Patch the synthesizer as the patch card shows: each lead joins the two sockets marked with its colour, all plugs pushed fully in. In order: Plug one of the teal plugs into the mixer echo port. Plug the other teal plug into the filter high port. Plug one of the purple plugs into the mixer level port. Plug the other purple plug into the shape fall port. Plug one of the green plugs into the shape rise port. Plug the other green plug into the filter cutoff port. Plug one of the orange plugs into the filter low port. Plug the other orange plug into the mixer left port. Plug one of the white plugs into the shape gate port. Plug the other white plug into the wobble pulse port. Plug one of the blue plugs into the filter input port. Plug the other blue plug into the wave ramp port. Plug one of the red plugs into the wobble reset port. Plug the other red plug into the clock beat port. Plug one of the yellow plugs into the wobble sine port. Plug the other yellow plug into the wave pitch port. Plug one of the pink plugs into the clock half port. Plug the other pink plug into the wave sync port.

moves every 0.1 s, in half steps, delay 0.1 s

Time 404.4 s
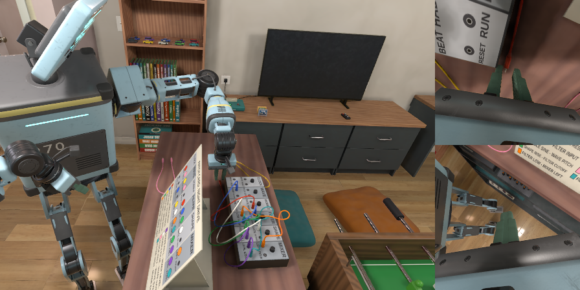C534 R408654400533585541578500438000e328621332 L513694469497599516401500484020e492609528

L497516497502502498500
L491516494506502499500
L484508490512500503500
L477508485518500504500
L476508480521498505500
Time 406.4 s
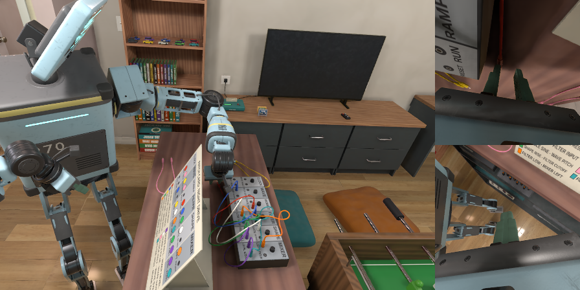C534 R407654400533585541578500438000e328621332 L508695464491588546402500480026e499625512

L504492501494500499500
L510494500482498498500
L516498502470496495500
L516502502471496493500
L513502499477498495500
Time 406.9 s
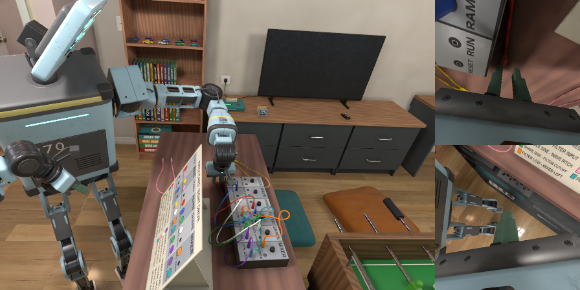C534 R407654400533585541578500438000e328621332 L511694464493595529402500478019e497618520

L507500497486498497500
hold
hold
hold
L499502504498502500495
L501506506496502499500
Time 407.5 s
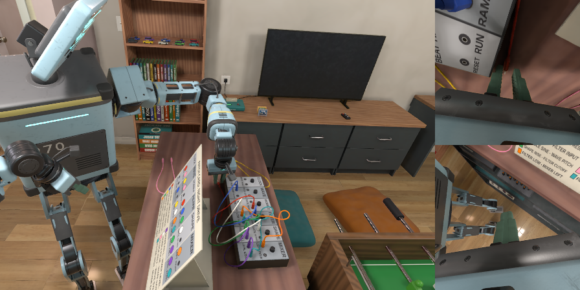C534 R408654400533585541578500438000e328621332 L512694464494597523403500477019e496616522

L501508504496500499500
L502510500
L502512500
L500514500502500500500
L499508496512500503500
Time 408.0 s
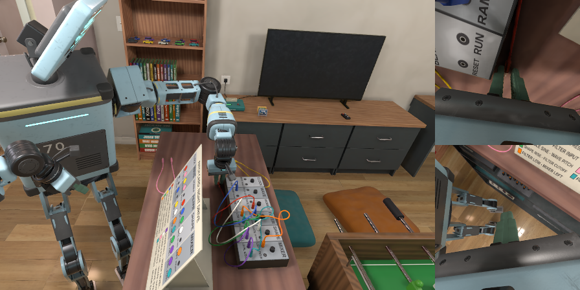C534 R408654400533585541578500438000e328621332 L512696465495598521402500478014e495615523

L498502491523500505500
L501498488527502506500e518538449
L503498488525502506500
L502498492516500502500
hold
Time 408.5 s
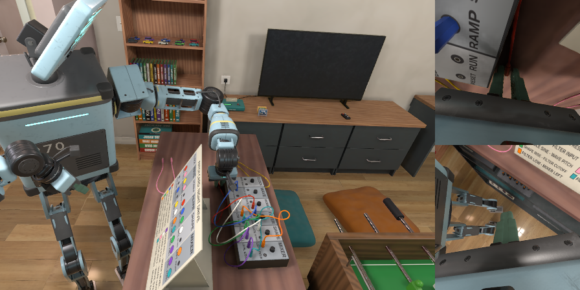C534 R408654400533585541578500438000e328621332 L512697462491592539402500479014e499623513

hold
hold
hold
hold
hold
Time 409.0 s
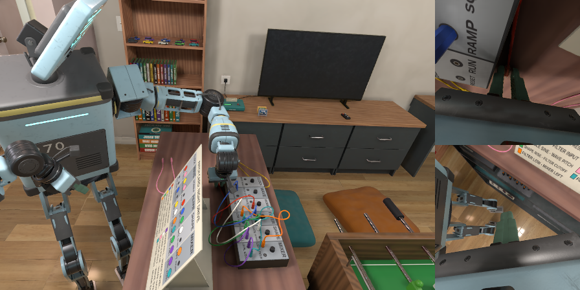C534 R408654400533585541578500438000e328621332 L512697462491591541402500478014e499625511

L500502500500500502500
L500504498
L500506498
L500508500
L500500500
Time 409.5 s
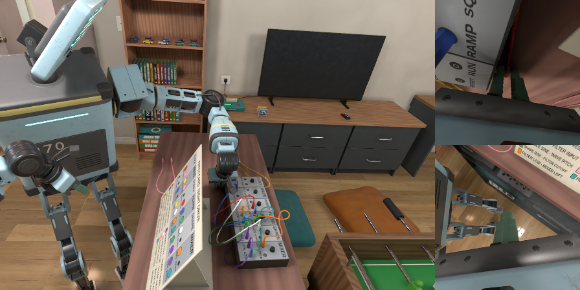C534 R407654400533585541578500438000e328621332 L512697462491591541402500478014e499625511

hold
hold
hold
hold
hold
L500500500500500500486
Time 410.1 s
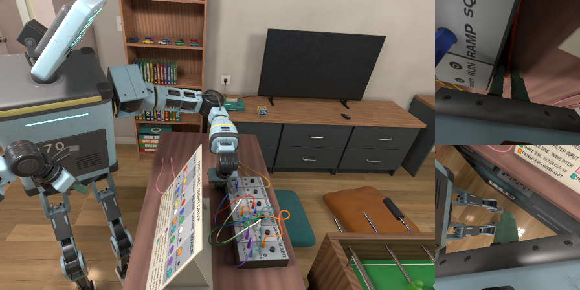C534 R407654400533585541578500438000e328621332 L512697462491591541402500478014e499625511

hold
hold
hold
hold
hold
L499484504498498500500
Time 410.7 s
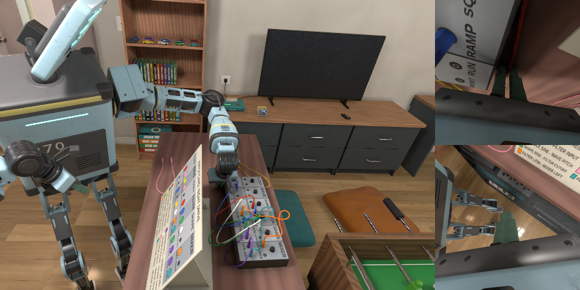C534 R408654400533585541578500438000e328621332 L512697462491591541402500478009e499625511

L498466508495494497500
L501446515489490495500
L506434518484484497500
L512426519479478495500
L518424518475472490500
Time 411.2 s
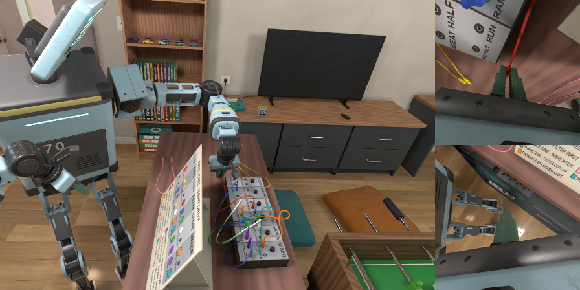C534 R408654400533585541578500438000e328621332 L513682466490595529406500467009e496614522

L527422518472468488500
L533426518471466485500
L541430517469462481500
L546434516468460479500
L551446511469460475500e455470547
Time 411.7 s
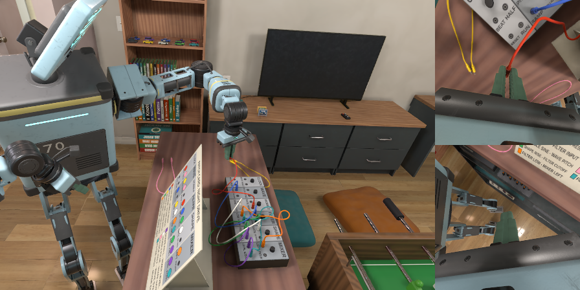C534 R408654400533585541578500438000e328621332 L522664470499600502420501439009e487601535

L555460502470460471500
L561480495471460465500
L563496492474460461500
L562508487476462460500
L561518485477464458500
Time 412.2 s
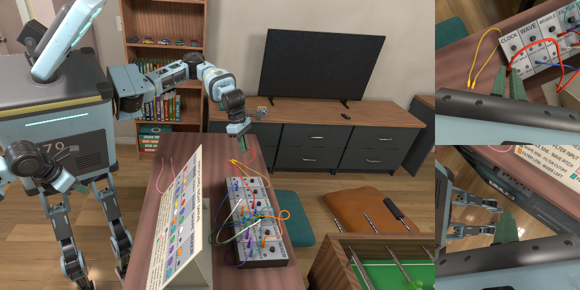C534 R407654400533585541578500438000e328621332 L538657469534592481449501414009e478595544

L547526484481470457500
L533528483485476458500
L518528484486484460500
L497530485486492462500
L483534486488498462500
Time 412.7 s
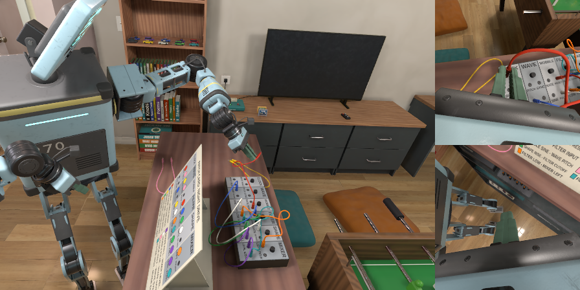C534 R408654400533585541578500438000e328621332 L547664465570568479470501405009e479597543

L476538487489502465500
L474544486491502467500
L476544488491502475500
L484538490493502484500
L493524496498502491500
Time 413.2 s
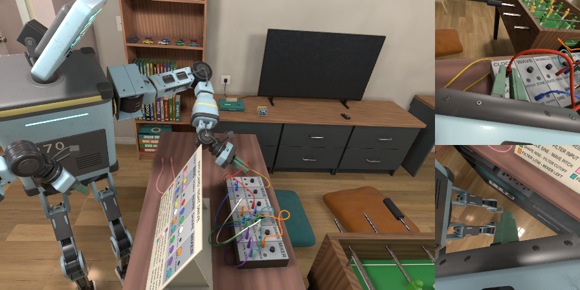C534 R408654400533585541578500438000e328621332 L540675462585545472469500405009e484604539

L496510499
L500502502500500500500
L500500500
hold
hold
L502490509502508509500
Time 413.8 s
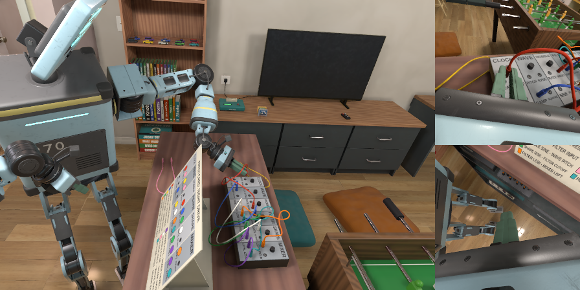C534 R407654400533585541578500438000e328621332 L540678462586542472468500405009e486606537

L504482517506516518500e460468542
L505472526511528525500e446450547
L506466530514536530500
L507468526515534526500
L506478518511530517500
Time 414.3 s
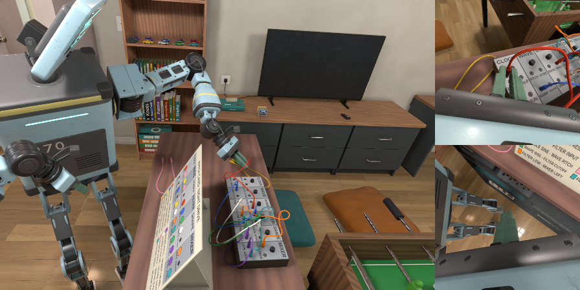C534 R407654400533585541578500438000e328621332 L541671468568561459448500414009e474591546

L507484516510526512500
L506484520510526512500
L506484520510528512500
L509484516510530510500
L509488516512532509500
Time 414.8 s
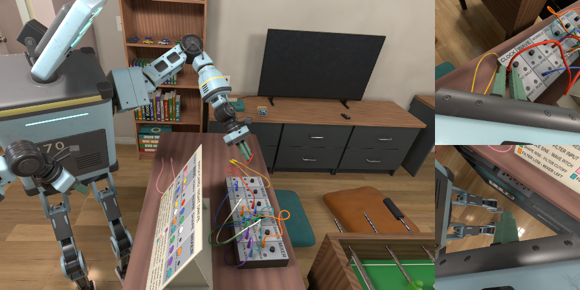C534 R407654400533585541578500438000e328621332 L543667473550572451430500429009e474574538

L509490523514540509500e518458438
L512488529514550509500
L515488536516556510500
L516488536519558508500
L516490536519556506500
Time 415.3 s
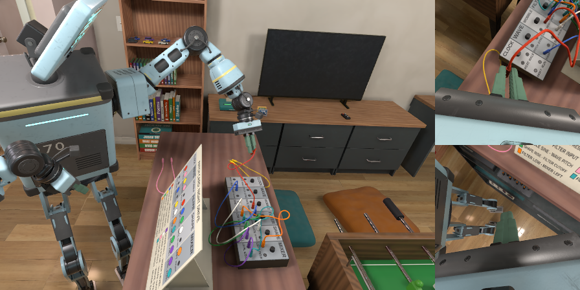C534 R407654400533585541578500438000e328621332 L546663480521582446407501464009e480564522

L515490534516550502500
L512492527512540501500
L510494521510530500500
L505496513506520499500
hold
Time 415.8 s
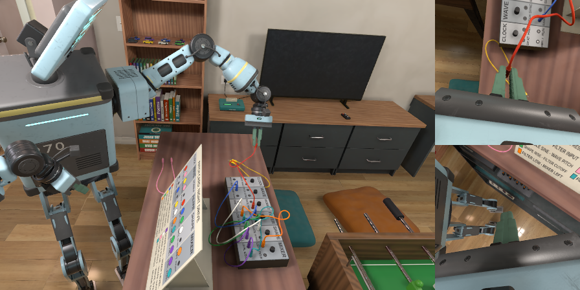C534 R408654400533585541578500438000e328621332 L550661488497589455400500507009e486569517

L500500500
hold
hold
L493504486494506501500
L484506472485512503500
L475510456476518505500
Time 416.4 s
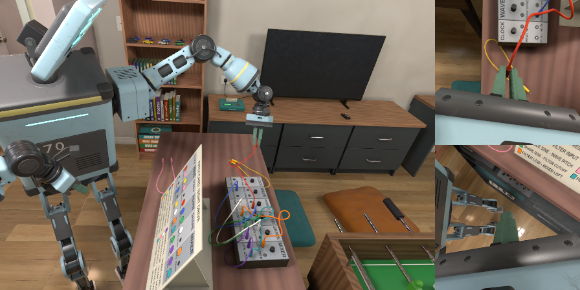C534 R407654400533585541578500438000e328621332 L550661488495589454401500512009e487570517

L467514444468522507500
L465518437463524510500
L467522435461522512500
L477530439458516513500
L485538446458510515500
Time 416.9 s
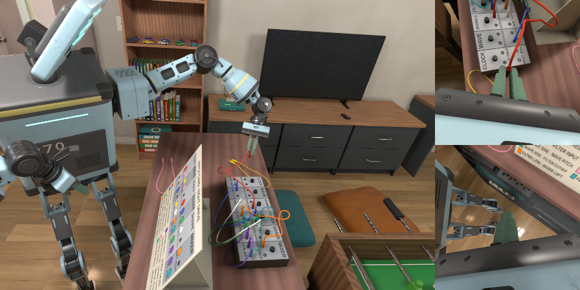C534 R407654400533585541578500438000e328621332 L541665473477570433405499531009e490584524

L495544458464506513500
L502546472471502510500
L504538482482500506500
L504528491491498504500
L501514496
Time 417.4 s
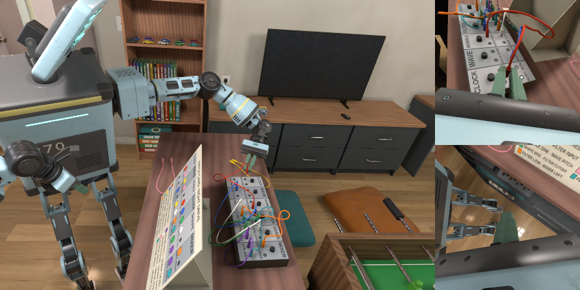C534 R408654400533585541578500438000e328621332 L540677462467544416407500536009e494614526

L500506500500500500500
hold
hold
hold
L498500500
L496502501498500500500
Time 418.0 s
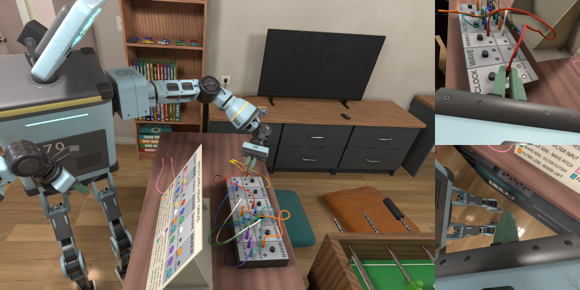C534 R408654400533585541578500438000e328621332 L540678462467543416407500536009e494615526

L494504501
L494508501498500502500
L498508502
L500510500
L500508498
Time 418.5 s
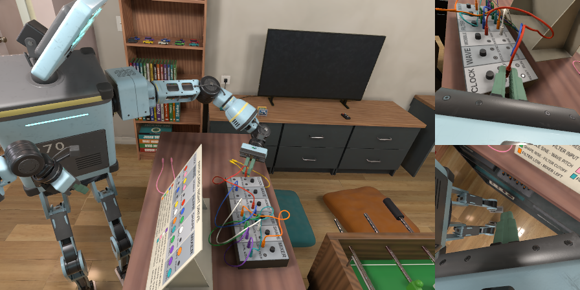C534 R408654400533585541578500438000e328621332 L539680462467541415407500536009e494616526

L500510500
L500512500
L500516500
L500516500
L498518500
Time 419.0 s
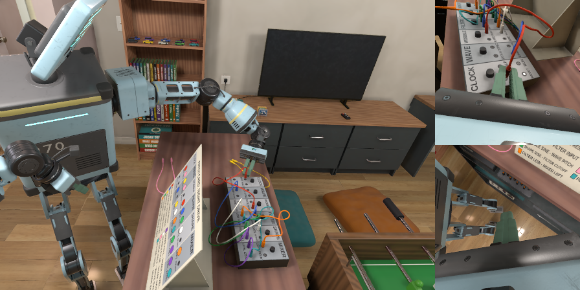C534 R407654400533585541578500438000e328621332 L539682462467541415407500536009e494619525

L498518498
L500500498502500500500
hold
hold
L500500500
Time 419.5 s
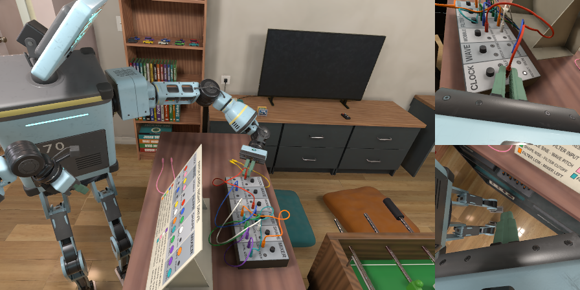C534 R408654400533585541578500438000e328621332 L539682462467541415407499536009e494618525

hold
hold
L498502498
L498506498
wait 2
L500510500502500498500
L500516500
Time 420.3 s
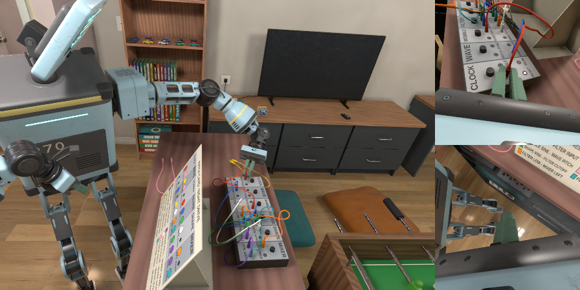C534 R407654400533585541578500438000e328621332 L539682462467541415407500536009e494619525

L502520502
L502526502504500499500
hold
hold
L502528502
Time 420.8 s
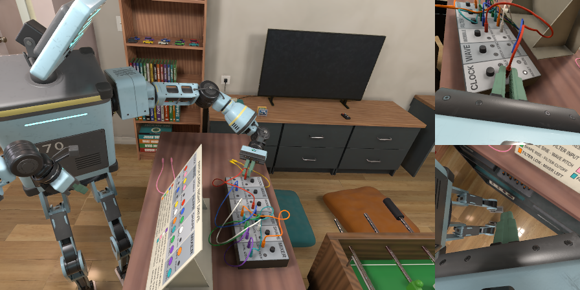C534 R407654400533585541578500438000e328621332 L539682462467540415407501536009e493620525

L502532502
L502536502509498498500
L501536504
L501534504511500498500
hold
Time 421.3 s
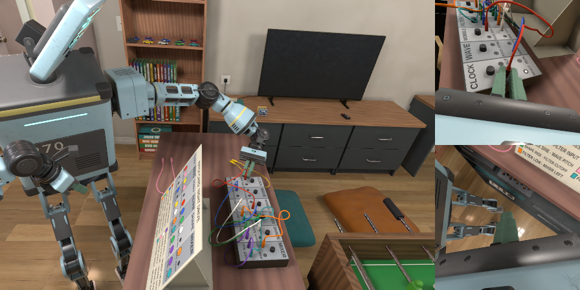C534 R407654400533585541578500438000e328621332 L539683462467540414407501536009e493622525

hold
L501522504
L502510502509498498510
L502508502509498498508
L502500500504500499500
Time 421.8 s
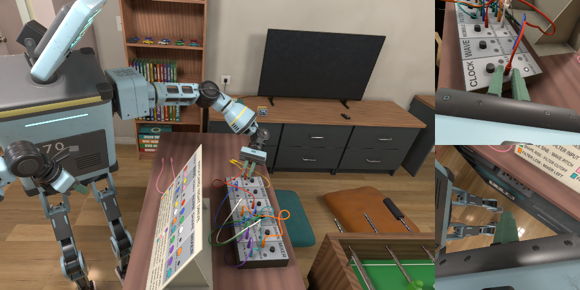C534 R408654400532585541578500438000e328621332 L539684463468543416407500536019e493620525

hold
hold
hold
hold
hold
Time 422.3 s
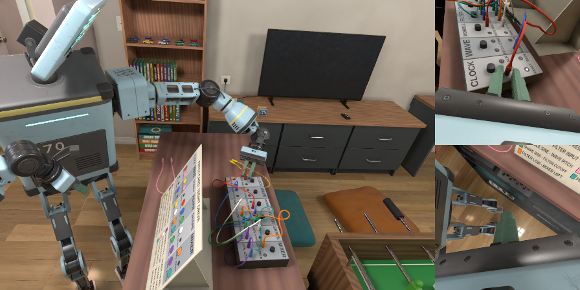C534 R408654400533585541578500438000e328621332 L539684463468544416407500536017e494619525

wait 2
L504482511504500499500
L508460526507500497500
L515434542511500494500
L519420551516500493500
L519416551516500493500
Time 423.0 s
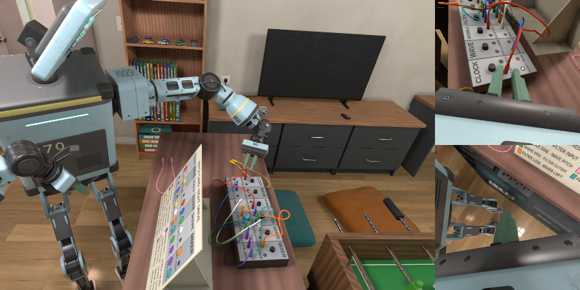C534 R408654400533585541578500438000e328621332 L541676468469549419407500536017e494608526

L516422549515500495500
L516438540513500497500
L512456529509500498500
L505480515
hold
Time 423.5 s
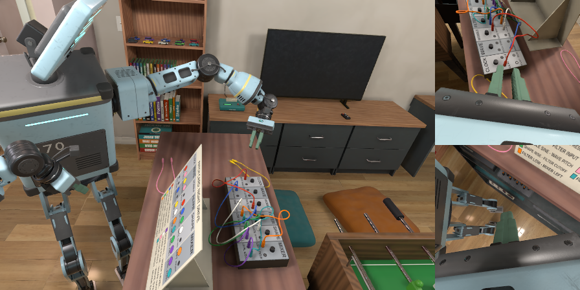C534 R407654400533585541578500438000e328621332 L546657480472561426407500536017e492590524

L500500500500502500500
hold
hold
hold
hold
L497506503509492496519
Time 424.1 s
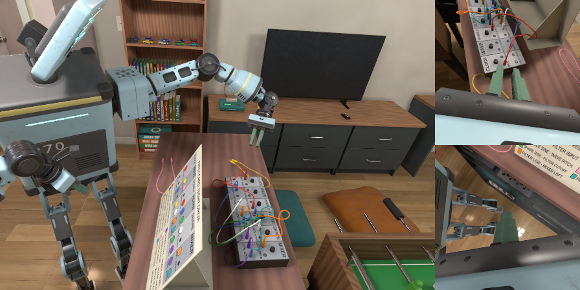C534 R407654400533585541578500438000e328621332 L546656481471561426407500536017e492590524

L496510509518486494500
L495510515526478492500
L491514521537472492500
L490514526543470491500
L488516528544468494500
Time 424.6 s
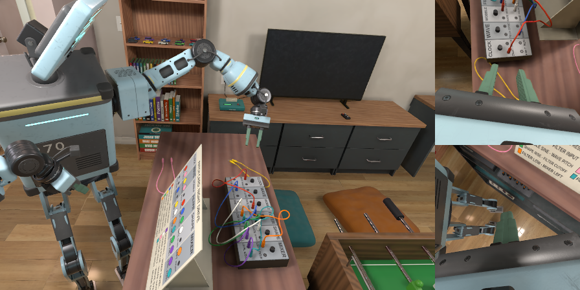C534 R407654400533585541578500438000e328621332 L544660485491581443401500516036e485571521

L487516530546466496500
L487514530545466500500
L486514528545468502500
L483514529546468504500
L481512529545468508500e507480395
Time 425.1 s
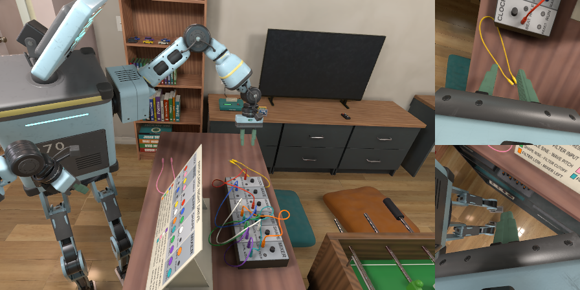C534 R407654400532585541578500438000e328621332 L541663493503597478401500487036e483557505

L482514527544468512500e510498408
L480522526544468514500e518516420
L480530524543468518500e526532428
L481542520541468519500e536550438
L480554516542470522500e544570448
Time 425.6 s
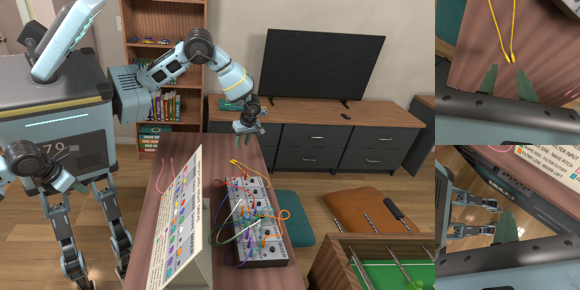C534 R407654400533585541578500438000e328621332 L535671501488597523411500455036e489561477

L479564514541472526500e549586466
L481568510539472527500e548598480
L481564510535474526500e546606488
Re500498500 L484556509532476523500e534604487
L487544503522482519500e522586493
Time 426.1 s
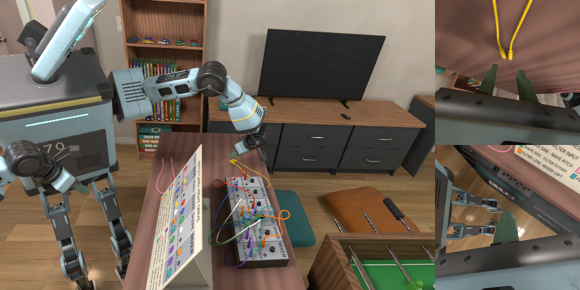C534 R408654400533585541578500438000e328621332 L530686504460579547424500435036e499582471

L489530502515488514500e515562505
L494516501508492508500e508534512
L498506502e503512507
hold
hold
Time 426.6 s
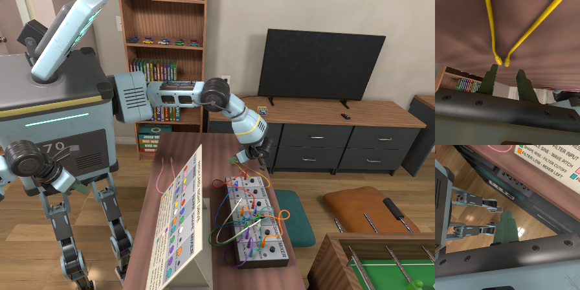C534 R408654400533585541578500438000e328620332 L528692504449569551430500429036e503597472

L500500500498502500484
L499500504
L498502508500502500500
L500504508500504500500
L501506506
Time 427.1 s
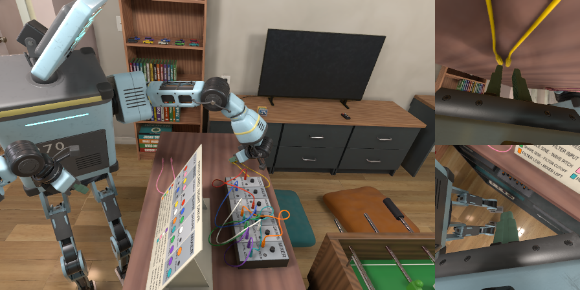C534 R407654400533585541578500438000e328621332 L528692505450570551428500431020e503597472

L499508504
L500508502
L500508500
L500510500
L500500500
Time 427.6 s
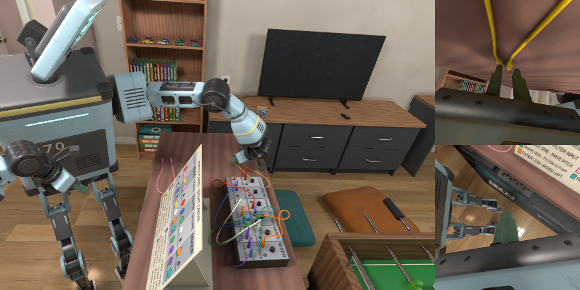C534 R407654400533585541578500438000e328620332 L528694506450569552428500431020e503598472

hold
hold
hold
hold
hold
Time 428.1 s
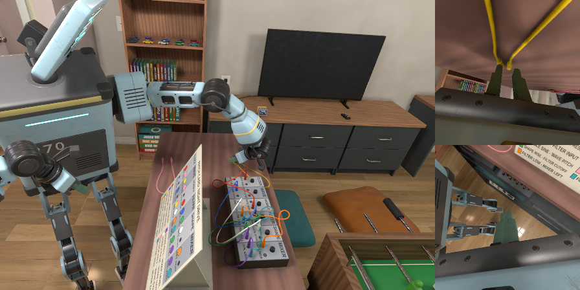C534 R407654400533585541578500438000e328621332 L528694506450570552428500431020e503598472

L500500500500500500480
hold
hold
hold
hold
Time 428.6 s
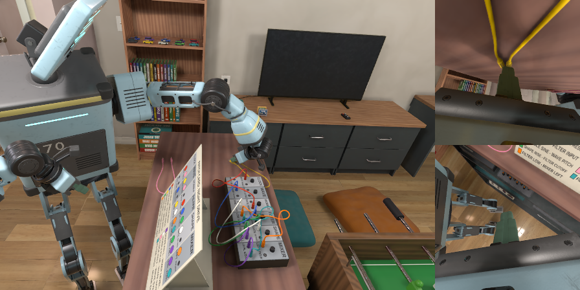C534 R407654400533585541578500438000e328621332 L528693506450570552428500431000e503598472

hold
hold
L500496500500500500524
L500492500
L500492500
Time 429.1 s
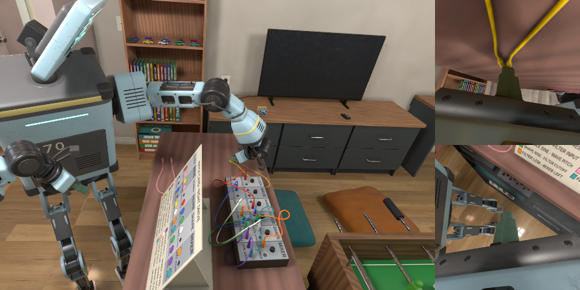C534 R408654400533585541578500438000e328621332 L528693506450570552428500431006e503598472

L500494500
hold
hold
hold
L509504488500500500491
L517508479500498498500
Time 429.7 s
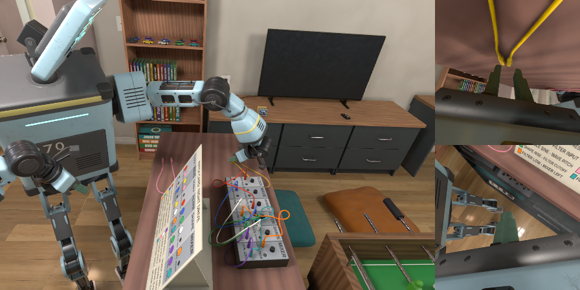C534 R408654400533585541578500438000e328621332 L528692506450570552428500431024e503596472

L516514481
L508516490
L503514497
L500510498
L497506497500504500500
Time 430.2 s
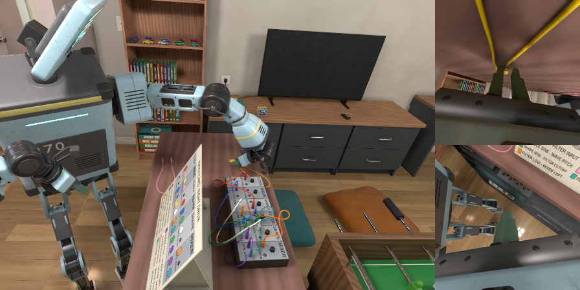C534 R408654400533585541578500438000e328621332 L531695502450570552428501430015e503602471

L491504496500506500500
L489500493500508500500
L488500491500508500500e499486496
Le501492504
hold
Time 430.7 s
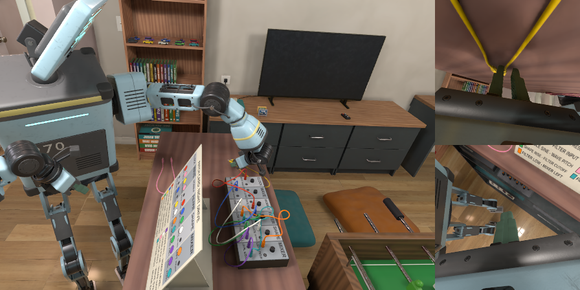C534 R407654400533585541578500438000e328620332 L529696501454570554424501435015e503599469

hold
hold
L503500505500496502500
L504500509500494502500
L497500514
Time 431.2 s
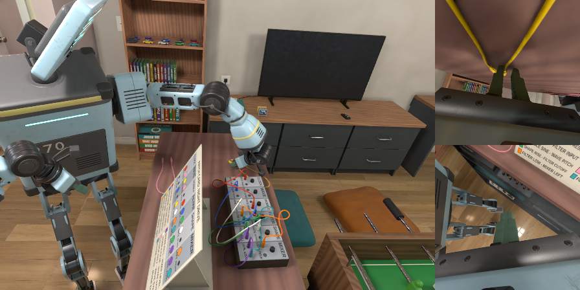C534 R407654400533585541578500438000e328620332 L529696501452570554425500434015e503600470

L488500516
L484500515
L487500511
L494500509
hold
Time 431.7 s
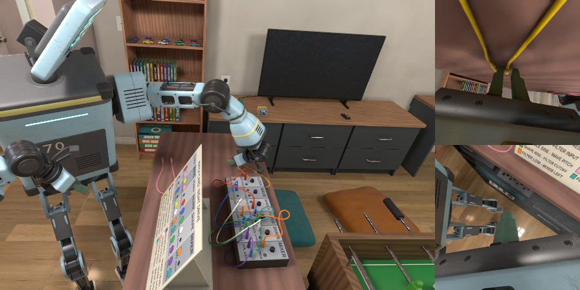C534 R407654400533585541578500438000e328620332 L526696505451570553426500433015e503598472

L500500500
hold
hold
hold
L500504498
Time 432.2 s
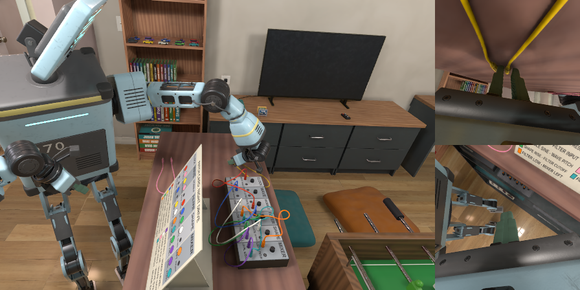C534 R407654400533585541578500438000e328620332 L526696505451570553426500433015e503598472

L500506498
L500500500
hold
hold
L500500498
